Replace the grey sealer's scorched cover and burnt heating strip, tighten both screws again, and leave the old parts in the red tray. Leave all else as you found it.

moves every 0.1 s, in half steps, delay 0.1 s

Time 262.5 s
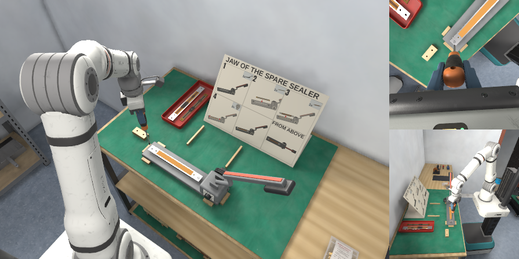C552 R449689413502600501522500402031e447578334

hold
R500502500500502500500
R506516500500508500500
R508530500500514500500
R507532502500512500500
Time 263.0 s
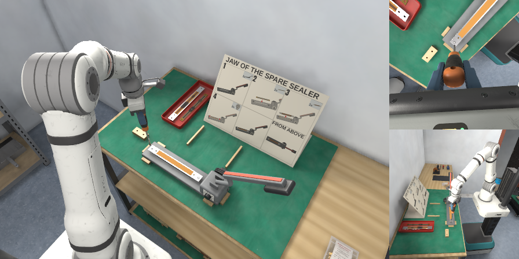C552 R449692413502600501516500401031e447579336

R503524500500512500500
R500512500501544499500
R500506497501582499500
R500506500500600500500
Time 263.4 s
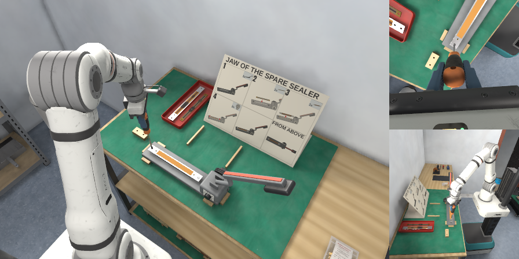C552 R450695413503600501483501401031e447580338

R501506501500604500500
R501506499500604500500
R501506499501606499500
R501506499500606500500
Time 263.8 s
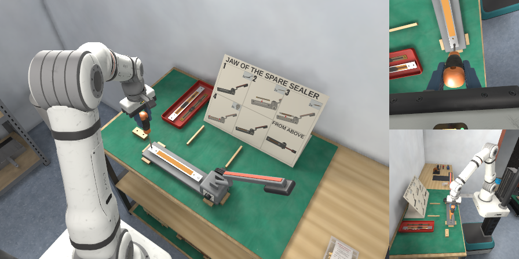C552 R450695413502600498413501450031e447580339

R500506500500604500500
R499506499500604500500
R499506499501606499500
R500506497500606500500
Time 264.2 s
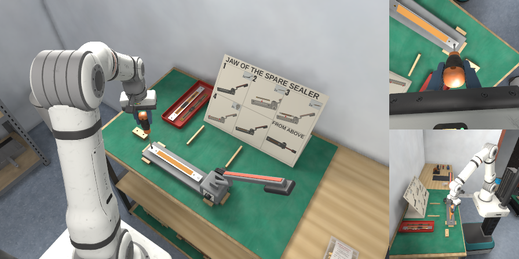C552 R450695413501600498401501516031e448580339

R501506499500606500500
R500506500500604500500
R499506499500598500500
R499506499500562500500
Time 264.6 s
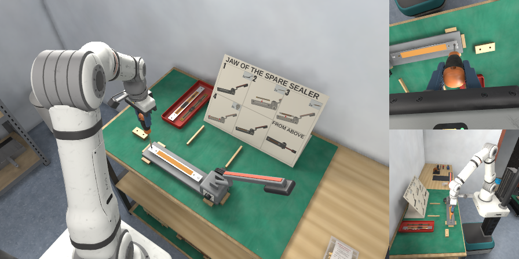C552 R450695413499600498439501579031e448580339

R499506499500524500500
hold
hold
R500506500500542500500
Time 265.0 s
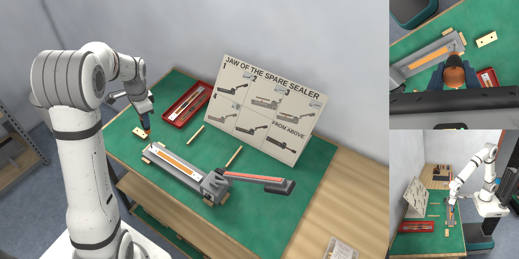C552 R450695413499600498448501585031e448580339

R500506500501584501500
R500506500501600501500
R499506499501602501500
R499506499500602500500
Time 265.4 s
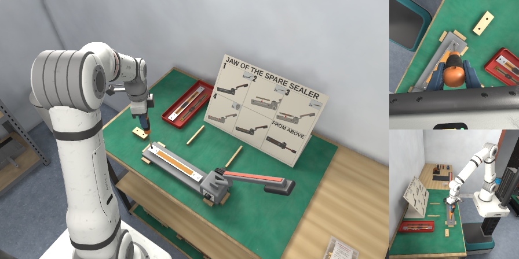C552 R450695413498600499512501599031e448580339

R499506499501602501500
R500506500501602501500
R500506500500596500500
R500506500500562500500
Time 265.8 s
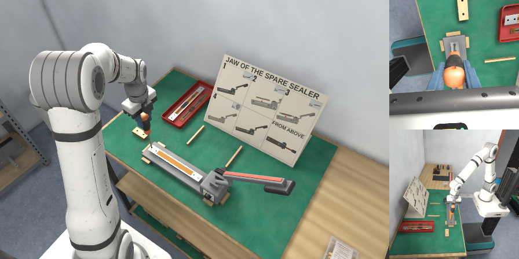C552 R450695413498600501574501567031e448580338

R499506499500526500500
hold
hold
R500506500500496500500
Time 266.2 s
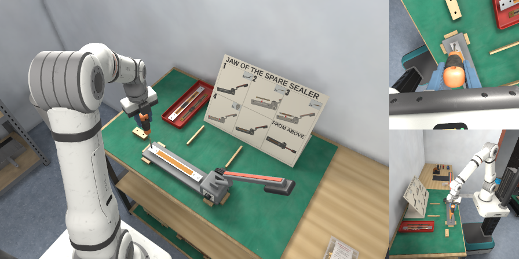C552 R450695413499600501580500559031e448579338

R500502500499490501500
R500490500499490501500
R506476497500490500500
R544462488503466503500
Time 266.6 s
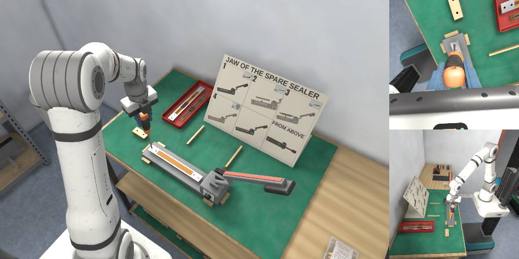C552 R451692412498600501574501567031e448579336

R587460477507438504500
R612468472508424506500
R616474471508418503500
R616482474510416502500
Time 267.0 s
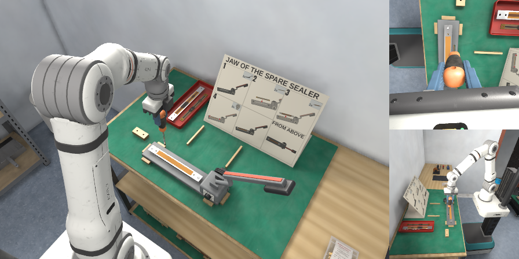C552 R472685407493600505533497594031e456576328

R616488476513416502500
R616492476514414500500
R613496479516412499500
R611502482517410497500
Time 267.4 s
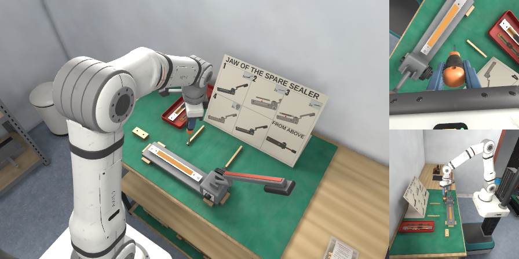C552 R497683403487599510470486594031e466577327

R611506485517408497500
R609512486521408496500
R605516488523406495500
R602522490526402492500
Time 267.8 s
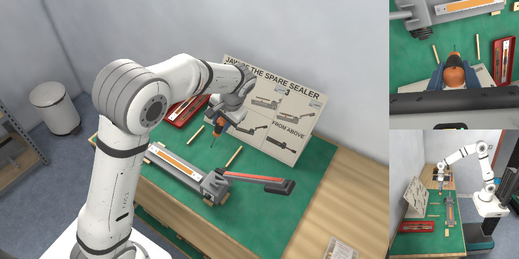C552 R521686400480597515417475550031e479582330

R599528496528400492500
R595536497531400492500
R590544501534400489500
R582554507537398486500
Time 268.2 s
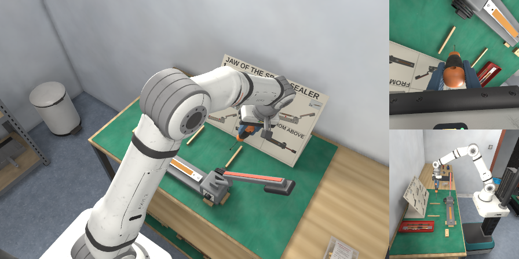C552 R542693399473594520406479474031e496592335

R573562510537402486500
R555560511530422488500
R532548510521446490500
R514526506513470493500
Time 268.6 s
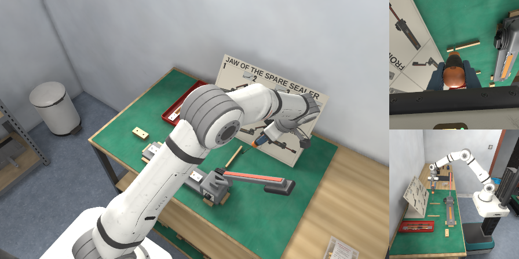C552 R555706401468592524436498423031e508605339

hold
hold
R497498500
hold
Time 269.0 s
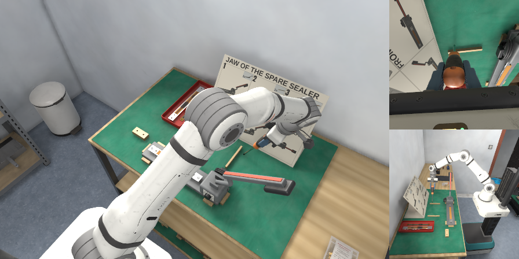C552 R555707402468592525439500420031e509606339

hold
R523514481490500487507
R547530463479500473500
R560550453471500464500
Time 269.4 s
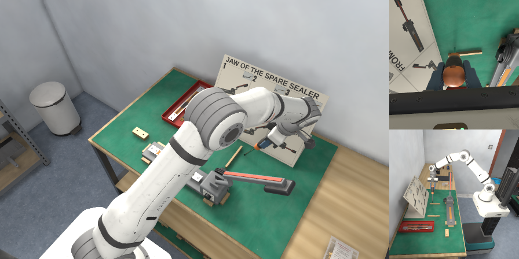C552 R560710398476595519439500420032e509606339

R556558457468500461500
R549566461470500460500
R544570465471500461507
R539574471471500461500
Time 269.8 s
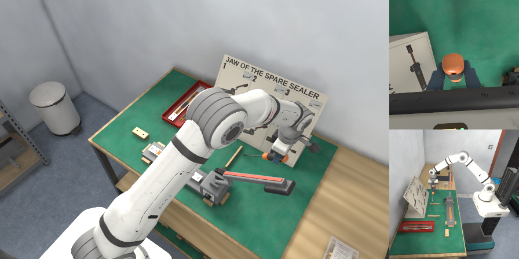C552 R571723389502600498439500421032e510610344

R533574476471500461500
R523568483475498466500
R514560489479498470500
R509548494482500476500
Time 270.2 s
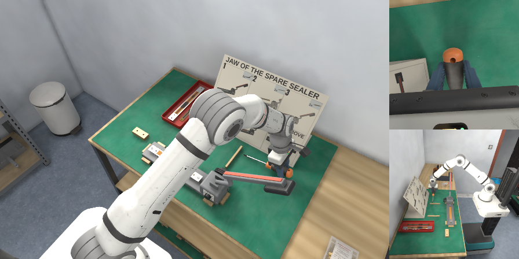C552 R576738385526594480439500421032e511618351

R503536497486500483500
R501520499493500490500
R500508497
R499506499499500499500
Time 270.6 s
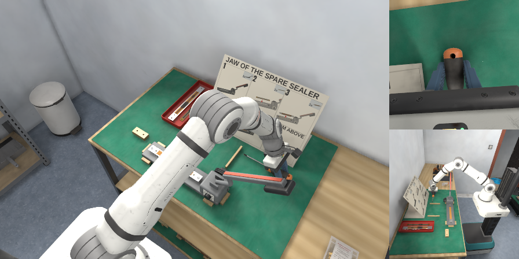C552 R577742385534591475439500421032e510621355

hold
hold
R499506499500500500512
hold
hold
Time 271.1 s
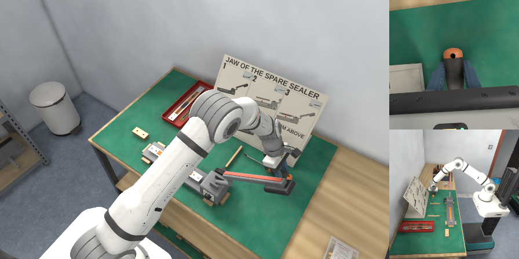C552 R576742385534590474439500421037e510622355

hold
R501500499
hold
hold
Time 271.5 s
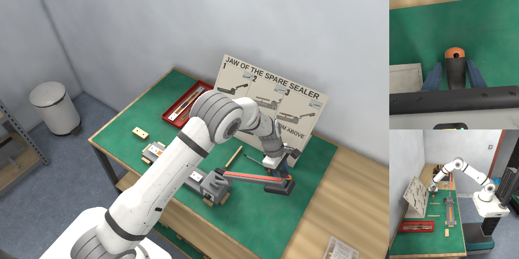C552 R577743385534590474439500420044e510622355

hold
R487464510
R473430515500500500540
R462418504500500500540
R458426485499500501540
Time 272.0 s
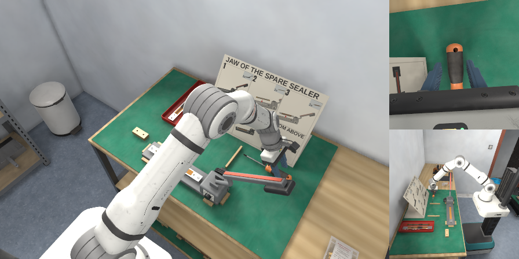C552 R572731386535590474439500420051e505613353

R455430468499500501540
R450432457500500500540
R448434452500500500540
R453438457500500500532
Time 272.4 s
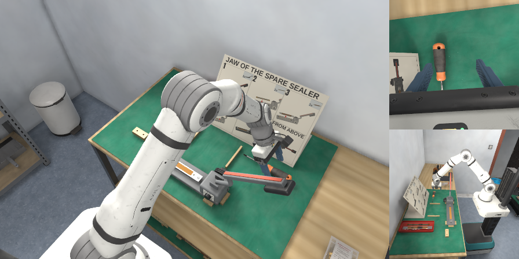C552 R561716378535590474440500420087e495598345

R472462474
R490488490
hold
R501500501
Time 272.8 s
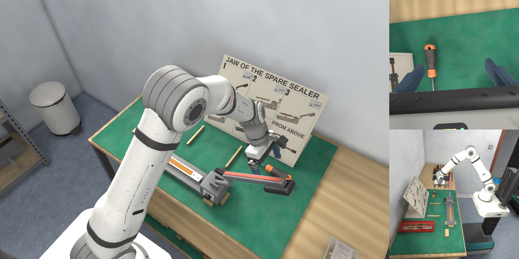C552 R558711375535590474440500420110e491593341

R500498500
hold
hold
hold
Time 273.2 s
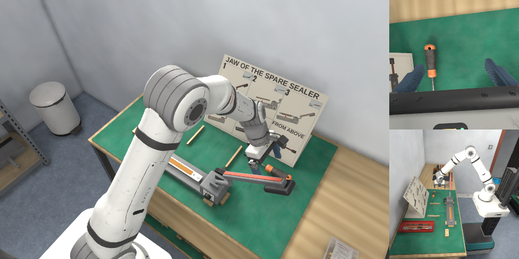C552 R558711375534590474440500420110e491593341

hold
hold
hold
hold
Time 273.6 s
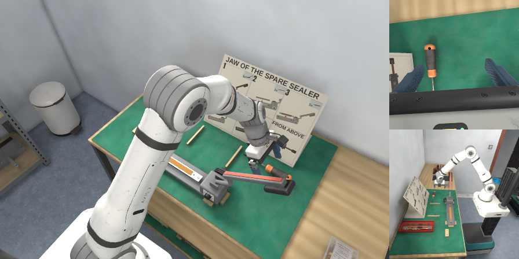C552 R558711375534590474440500420110e491593341

hold
hold
